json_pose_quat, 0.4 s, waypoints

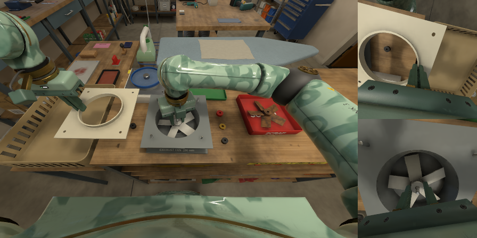R 409 7 56, 0 0 -100, 30 -95 0, 31. L 404 324 143, 1 0 -100, 1 100 0, 3. Base. Camera 158 0 447, 55 0 -84, 0 -100 0
{"right": {"position": [0.409, 0.007, 0.056], "rotation": [0.001, 0.988, 0.152, -0.001], "gripper": 0.031}, "left": {"position": [0.404, 0.324, 0.143], "rotation": [0.003, 0.007, 1.000, 0.000], "gripper": 0.003}, "base": [0.000, 0.000, 0.000]}

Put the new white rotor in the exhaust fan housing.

{"right": {"position": [0.409, 0.007, 0.062], "gripper": 0.048}, "left": {"rotation": [0.003, 0.007, 1.000, -0.001], "gripper": 0.000}}
